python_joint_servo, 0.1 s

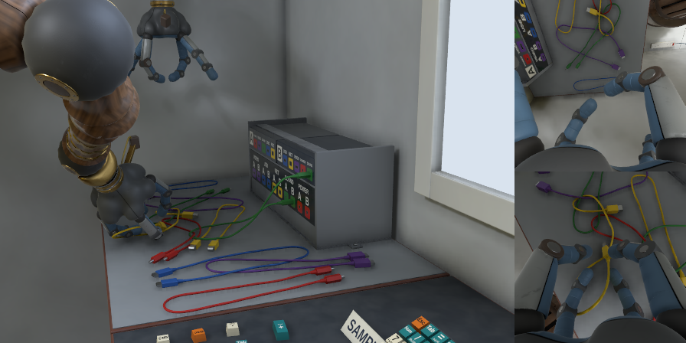R joints 37 78 -127 125 6 -40 -152, 545 87 842, 41 62 -67, 33 -79 -52, 43, tips 0 -31 179, 31 0 179, 0 31 179, -31 0 179. L joints -45 93 81 110 -96 -97 -25, 635 327 1119, 0 0 -100, -76 -65 0, 23, tips 0 21 163, 146 0 157, 0 -21 162, -146 0 158. Torso joints 347. Base. Camera 460 -1056 1209, 27 93 -23, 96 -29 -3
right.servo_j([0.649, 1.355, -2.224, 2.173, 0.109, -0.701, -2.649])
right.gripper.move(0.043)
right.move_thumb(0.000, -0.031, 0.179)
right.move_index(0.031, 0.000, 0.179)
right.move_middle(0.000, 0.031, 0.179)
right.move_ring(-0.031, 0.000, 0.179)
left.servo_j([-0.787, 1.615, 1.419, 1.927, -1.669, -1.687, -0.445])
left.gripper.move(0.023)
left.move_thumb(0.000, 0.021, 0.163)
left.move_index(0.146, 0.000, 0.157)
left.move_middle(0.000, -0.021, 0.162)
left.move_ring(-0.146, 0.000, 0.158)
torso.move(0.347)
base.move(0.000, 0.000, 0.000)

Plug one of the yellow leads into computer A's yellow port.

right.gripper.move(0.042)
right.move_index(0.030, 0.000, 0.179)
right.move_ring(-0.032, 0.000, 0.179)
left.move_middle(0.000, -0.021, 0.163)
